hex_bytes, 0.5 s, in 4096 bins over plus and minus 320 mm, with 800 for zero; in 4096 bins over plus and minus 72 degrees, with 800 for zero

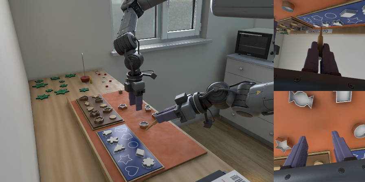R -17 433 859, 0 100 0, 48 0 -88, 51. L 73 367 631, -82 50 27, -31 0 -95, 11. Base. Camera 499, -1 39 92, 100 3 0

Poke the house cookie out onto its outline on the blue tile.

9BC9508557FF7FEA6C747800800800800800800FFF800800800
